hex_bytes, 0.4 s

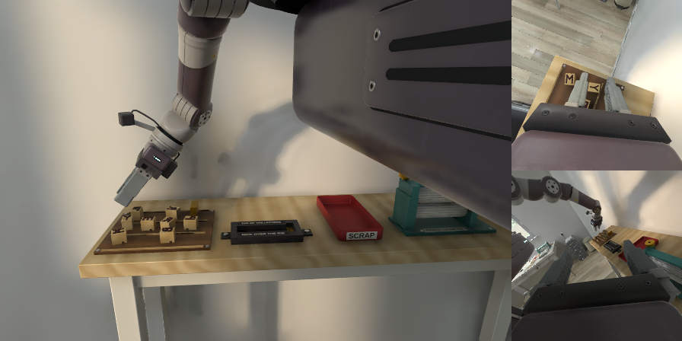R 389 74 472, -95 7 31, 32 33 89, 94. L -267 240 616, -63 76 -20, -27 2 96, 33. Base. Camera 1119, 0 29 96, 100 1 0

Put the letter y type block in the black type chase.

8008008008008008000007617FC8F57EE8087EF9D9800800800
